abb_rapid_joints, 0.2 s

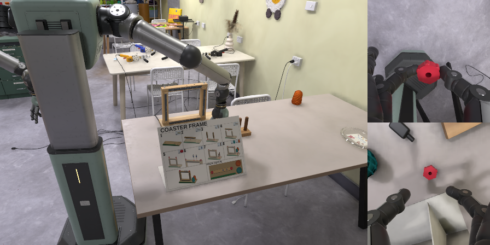R joints 125 125 -146 65 -58 -8 135, 83 -725 854, 0 -1 -100, -12 -99 1, 52, tips 0 -37 145, 23 100 132, 0 33 147, -23 102 130. L joints 64 68 -123 125 -28 -44 -101, 304 296 886, 21 -2 -98, 70 -70 16, 25, tips 0 23 144, 23 -78 145, 0 -20 146, -23 -78 145. Torso joints 926. Base. Camera -1122 -410 1594, 87 -8 -49, -9 -100 1
T_ROB_R: MoveAbsJ [125.5,124.7,-146.4,65.2,-58.1,-7.7,135.3], vmax, fine, tool0;
T_ROB_R: g_MoveTo 52.4;
T_ROB_R: Set_thumb [0.0,-36.8,144.8];
T_ROB_R: Set_index [23.0,100.0,131.6];
T_ROB_R: Set_middle [0.0,33.3,146.5];
T_ROB_R: Set_ring [-23.0,101.8,130.0];
T_ROB_L: MoveAbsJ [64.3,68.1,-123.2,124.5,-28.4,-44.1,-100.6], vmax, fine, tool0;
T_ROB_L: g_MoveTo 25.5;
T_ROB_L: Set_thumb [0.0,22.7,144.4];
T_ROB_L: Set_index [23.0,-77.8,145.4];
T_ROB_L: Set_middle [0.0,-20.5,145.9];
T_ROB_L: Set_ring [-23.0,-77.8,145.1];
Set_torso [926.1];
Set_base [0.0,0.0,0.0];

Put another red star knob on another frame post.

T_ROB_R: MoveAbsJ [131.8,127.3,-146.4,60.5,-59.9,-11.4,132.5], vmax, fine, tool0;
T_ROB_R: g_MoveTo 52.2;
T_ROB_R: Set_thumb [0.0,-35.9,144.8];
T_ROB_R: Set_index [23.0,103.0,128.6];
T_ROB_R: Set_middle [0.0,33.9,146.6];
T_ROB_R: Set_ring [-23.0,103.1,129.1];
T_ROB_L: MoveAbsJ [64.3,68.2,-123.2,124.6,-28.4,-44.1,-100.6], vmax, fine, tool0;
T_ROB_L: g_MoveTo 10.7;
T_ROB_L: Set_thumb [0.0,15.3,142.0];
T_ROB_L: Set_index [23.0,-78.4,145.0];
T_ROB_L: Set_middle [0.0,-8.2,141.9];
T_ROB_L: Set_ring [-23.0,-77.7,145.2];
Set_base [0.0,-0.1,0.0];
